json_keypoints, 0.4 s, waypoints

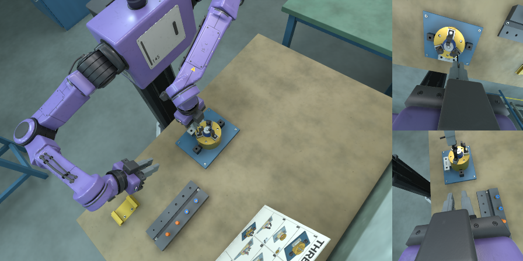R 384 -353 192, 0 71 -71, 100 0 0, 20. L 387 -149 173, 0 0 -100, 4 -100 0, 3. Base. Camera 715 -342 898, -38 22 -90, 74 66 -15
{"right": {"points": [383.2, -438.4, 276.9, 363.4, -353.3, 192.3, 403.6, -353.3, 192.4]}, "left": {"points": [387.2, -149.2, 293.0, 387.3, -160.8, 173.0, 386.5, -137.6, 173.0]}, "base": [0.0, 0.0, 0.000]}

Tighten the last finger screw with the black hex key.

{"right": {"points": [383.2, -438.8, 276.7, 363.5, -353.7, 192.0, 403.7, -353.7, 192.2]}, "left": {"points": [386.9, -150.0, 291.9, 378.4, -155.0, 171.9, 395.4, -144.0, 172.0]}, "base": [-0.1, 0.0, 0.000]}
